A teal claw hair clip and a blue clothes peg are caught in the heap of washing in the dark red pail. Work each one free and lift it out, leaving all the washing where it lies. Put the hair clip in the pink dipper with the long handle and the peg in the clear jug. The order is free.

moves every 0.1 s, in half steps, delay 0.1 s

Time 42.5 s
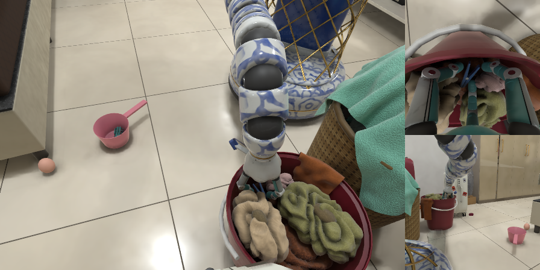C550 R544645322519598492596483522040t500472647i524514647m476514646e534573393

hold
Rt500507500i495497500m504498501
Rt500513499i489494500m510494500
Ri489494500m511494500
Rt500506499i494497499m506497499
Ri497497497m502497498
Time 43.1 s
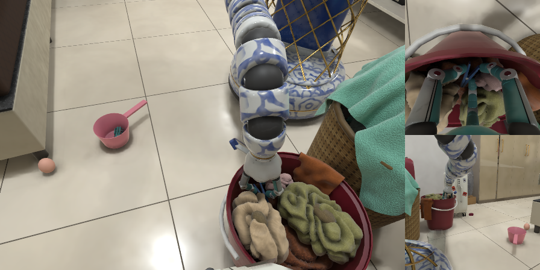C550 R544645322519598492596483522026t500480647i519512648m482511648e534573393

Rt500506497i494495496m505495496
R500496502
R495480503i495496497
R493462504i498496498m503496498
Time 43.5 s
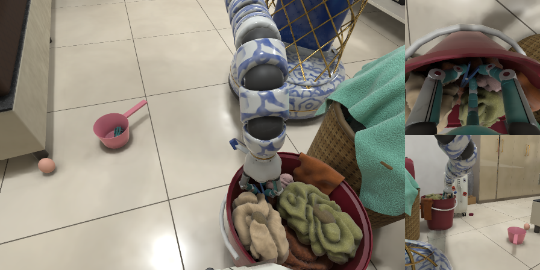C550 R544645322519598492596483522022t500480647i515511646m485511646e534573393

R491446504i498496498m503496498
R491446504
R495460503
hold
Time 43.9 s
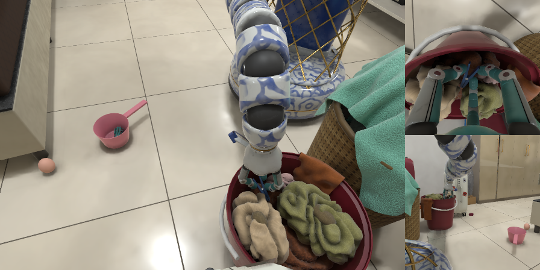C550 R542638322519598491596483522020t500480647i514511645m486510645e535570394

R500494502
hold
hold
hold
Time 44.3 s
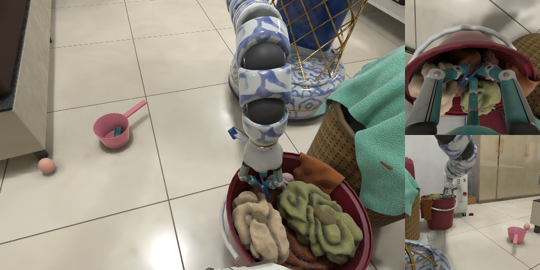C550 R542635322519598492596483522020t500480647i513511645m486510645e535569394

R502490500e494486499
R502474500e494472499
R500456500e494456499
R500442500e498448500
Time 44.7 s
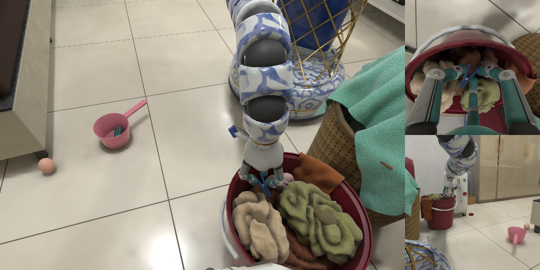C550 R542633322519598492596483522020t500480647i513511645m486510645e534567394

R500436500e499444498
R501440502t500507497i499495499m501497499e500446498
R501446502e500448500
R502446500e498448500
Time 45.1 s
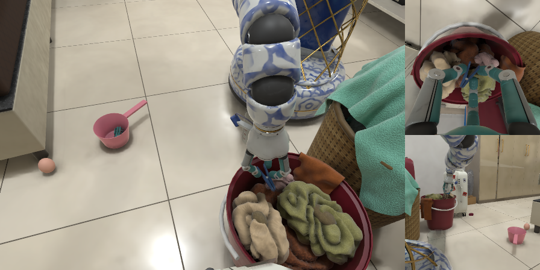C550 R542623322519598492596483522020t500480647i514510645m486510645e534558394

R500450500i498496499m502496499e499452498
R500450500e499452498
R502458500e498454500
R502470500e498464500
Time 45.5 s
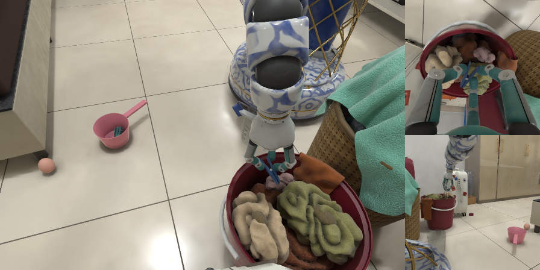C550 R542614322519598492596483522020t500480647i514510645m486510645e534549394

hold
hold
hold
hold
R501502513495498503500
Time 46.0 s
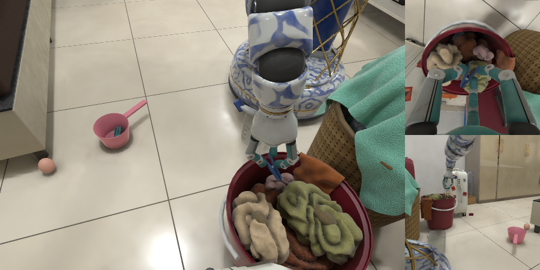C550 R542612322519598492596483522020t500480647i514510645m486510645e534545394

R501506523490496506500
R502504527486494507500
R504500526486492507500e568524543
R500498525488494507500e579526533
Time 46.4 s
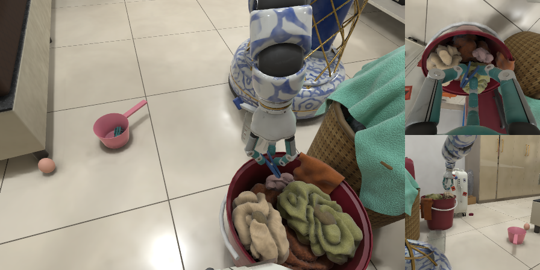C550 R542613325517598488596487525020t500480647i514510645m486510645e539547399

R502504527490494508500e586530526
R499508531492496508500e582528525
R501508531490494508500e578526525
R501508531490494508500e574526526
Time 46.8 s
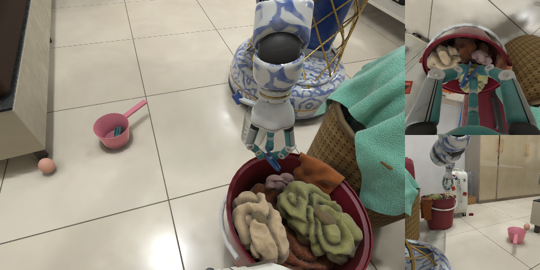C550 R542613329514597481595492529020t500480647i514510645m486510645e553552405

R503508538487492511500e582522534
R504510546484490515500e593524542
R503512556482488516500e599526552
R502514562479486520500e599528560
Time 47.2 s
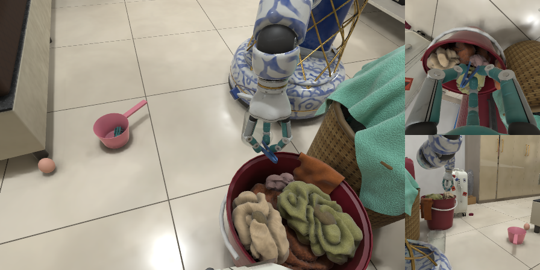C550 R541615336510596474594499534020t500480647i514510645m486510645e567556411

R502518570478484522500e599530570
R502518579480484524500e591532577
R502524595482480525500e587534586
R503528603484476525500e579534594
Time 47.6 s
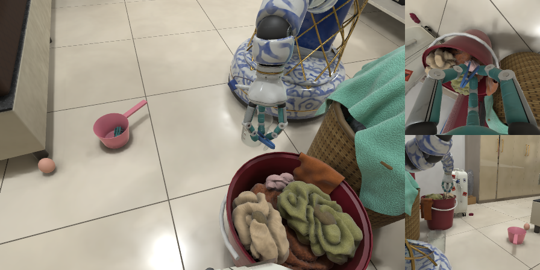C550 R541617347504592462590513541020t500480647i514510645m486510645e583560422

R505534610490474524500e567536592
R507538609498474524500e554544587
R512542606503474523500e542560586
R518550609508472527500e540568594
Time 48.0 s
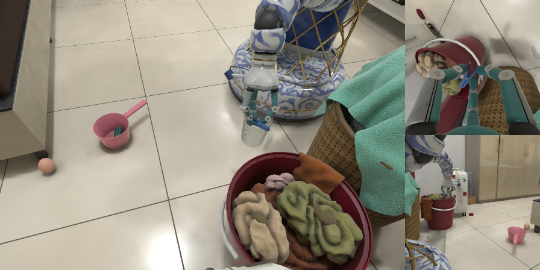C550 R541623365498589455581528552020t500480647i514510645m486510645e595566438

R524558608512470529500e540570602
R529564605515470530500e539566606
R537574597517470531500e537564605
R539576587522472530500e532562600
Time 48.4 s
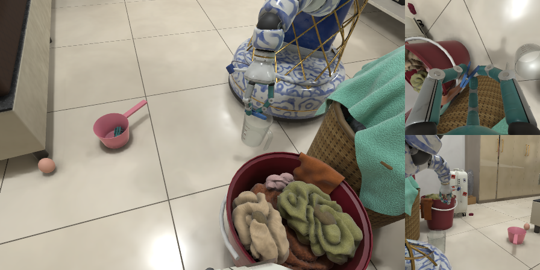C550 R545633385491591460566535566020t500480647i514510645m486510645e602577455

R541578581524472528500
R540580575529474527500
R541580569529478525500
R544584568533482524500
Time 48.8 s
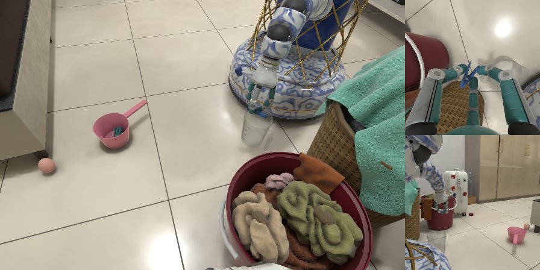C550 R551647400482594470548535580020t500480647i514510645m486510645e607587471

R542580565532490520500e519542541
R538572558531498517500e514540526
R533562551527502515500
R525548541524504510500
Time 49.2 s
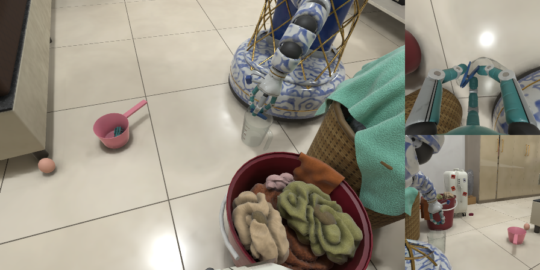C550 R558661411471595486537525589020t500480647i514510645m486510645e610595479

R520536529517502506500
R509520514510502502500
R505508505
hold
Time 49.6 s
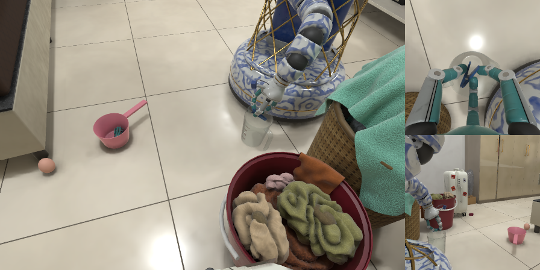C550 R561668418466594497538516591020t500480647i514510645m486510645e612598480

R502500500
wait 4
R498500500
hold
hold
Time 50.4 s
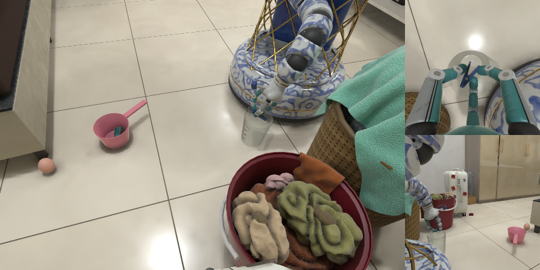C550 R561669418466594498538516591020t500480647i514510645m486510645e612598480

hold
R495518497
R489538493
R487554493
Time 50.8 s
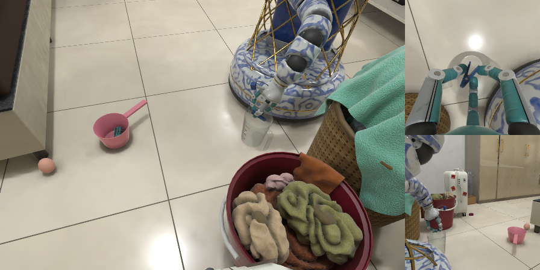C550 R561670417466594498538516591020t500480647i514510645m486510645e611599479

R493556496
R497538497500500500500
R500520498
hold
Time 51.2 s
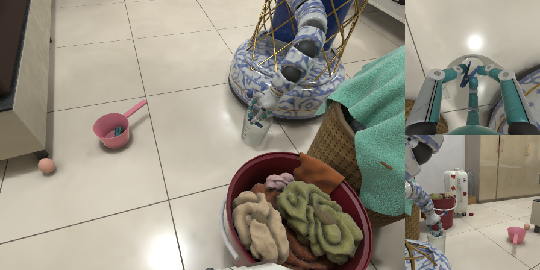C550 R559679417465594499538515591020t500480647i514510645m486510645e609602478

R500502500
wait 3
Rt500506497
Rt500503498i501498499m499498499
Rt500498499i505501501m495501501
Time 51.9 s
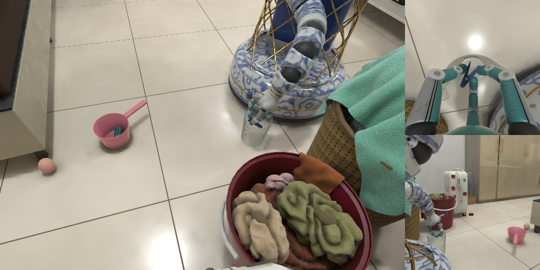C550 R559679416466594498538515591020t500480647i514510645m486510645e609603478

Rt500495500i508502502m491502502
Rt500495500i509502502m491502502
Rt500496500m494502501
Rt500499500i503501500m498501500
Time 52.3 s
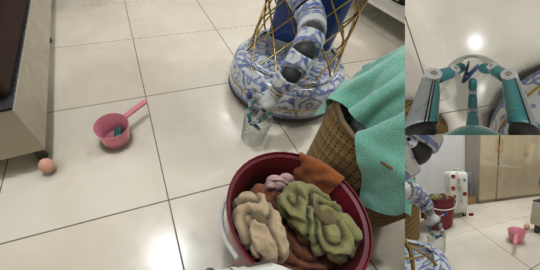C550 R559679416466594498538515591032t500475647i520512647m480512647e609603478

Ri500501500
hold
hold
hold
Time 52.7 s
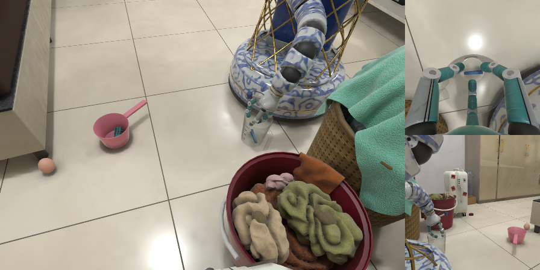C550 R559679416466594498538515591036t500474647i523513647m477513647e609603478

R502480500t500488500i510505500m490506500e500496502
R502458499i511506500e502488500
R502430492e508474494
R499410485t500496500e510466482
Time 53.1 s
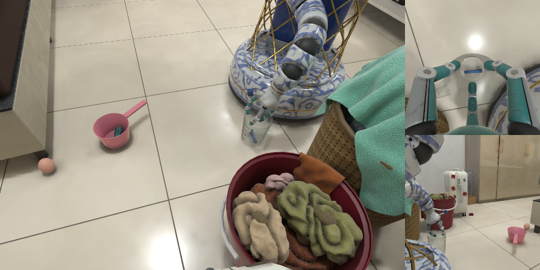C550 R560675416466594498538516591054t500464647i530518647m470517647e609602478

R490400473e509460463
R480404464e513448445
R477424466e512452441
R478444472e512454449
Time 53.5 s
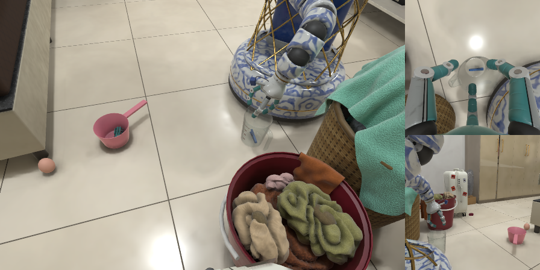C550 R558659412466594498538516591060t500462647i533519647m468519647e611595474

R486466482e508470467
R492482492
hold
R500498500
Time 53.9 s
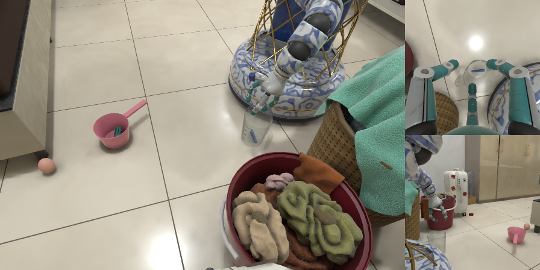C550 R555653409466594498538515591060t500462647i533519647m468519647e613589467

hold
hold
hold
hold
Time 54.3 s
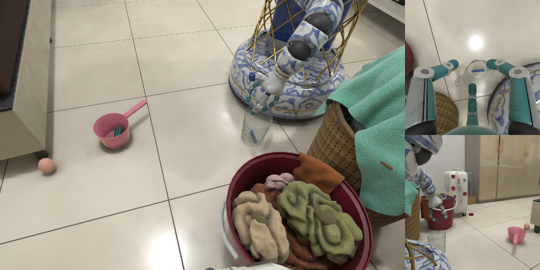C550 R555653409466594498538515591060t500462647i533519647m468519647e613589467

hold
hold
hold
hold
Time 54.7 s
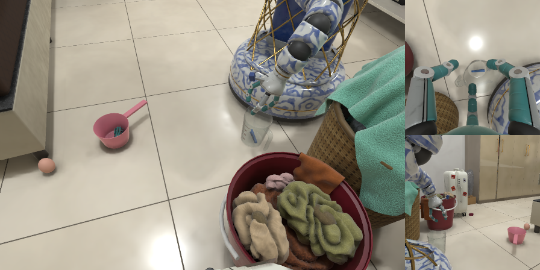C550 R555653409466594498538515591060t500462647i533519647m468519647e613589467

done
